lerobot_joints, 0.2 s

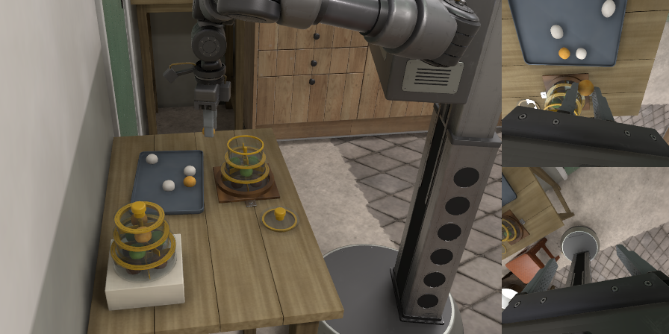R joints 133 28 -92 134 -75 40 -159, 352 -160 333, 0 0 -100, 0 -100 0, 110. L joints 108 24 -117 105 -67 11 -13, 517 190 122, 1 -1 -100, -3 -100 1, 27. Torso joints 726. Base. Camera 349 1200 687, 6 -83 -55, -100 -9 2
{"right_j1.pos": 133.0, "right_j2.pos": 28.0, "right_j3.pos": -91.8, "right_j4.pos": 133.8, "right_j5.pos": -74.5, "right_j6.pos": 39.7, "right_j7.pos": -159.2, "right_grip.pos": 100, "left_j1.pos": 108.2, "left_j2.pos": 24.2, "left_j3.pos": -117.1, "left_j4.pos": 104.7, "left_j5.pos": -66.7, "left_j6.pos": 11.0, "left_j7.pos": -12.8, "left_grip.pos": 25, "t1.pos": 725.7, "forward.pos": 0.0, "left.pos": 0.0, "turn_left.pos": 0.0}

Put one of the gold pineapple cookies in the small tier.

{"right_j1.pos": 133.0, "right_j2.pos": 28.1, "right_j3.pos": -91.8, "right_j4.pos": 133.8, "right_j5.pos": -74.6, "right_j6.pos": 39.7, "right_j7.pos": -159.2, "right_grip.pos": 100, "left_j1.pos": 110.8, "left_j2.pos": 30.9, "left_j3.pos": -115.3, "left_j4.pos": 117.0, "left_j5.pos": -69.3, "left_j6.pos": 9.7, "left_j7.pos": 1.5, "left_grip.pos": 23, "t1.pos": 725.9, "forward.pos": 0.0, "left.pos": 0.0, "turn_left.pos": 0.0}
